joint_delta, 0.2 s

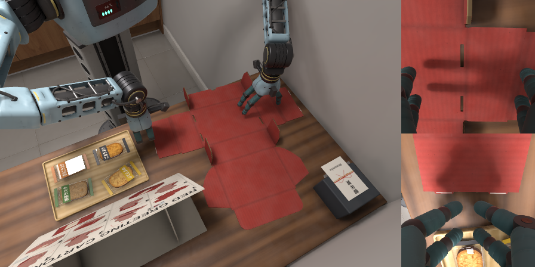R joints 93 48 -119 128 74 -67 108, 338 -149 53, 0 1 -100, 90 -43 0, 12, tips 18 -14 131, 19 14 131, -19 14 131, -19 -14 131. L joints 85 42 -108 85 88 -69 -72, 515 225 40, -1 0 -100, 43 90 0, 112, tips 18 66 131, 19 -67 131, -19 -66 131, -19 66 131. Torso joints 691. Base. Camera 742 -330 774, -33 37 -87, 71 70 3

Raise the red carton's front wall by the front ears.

R508560487510491499477501i500500500m500500501r500500500 L488422517431510493483500t500500500i500500500m500500500r500500500 B493509516
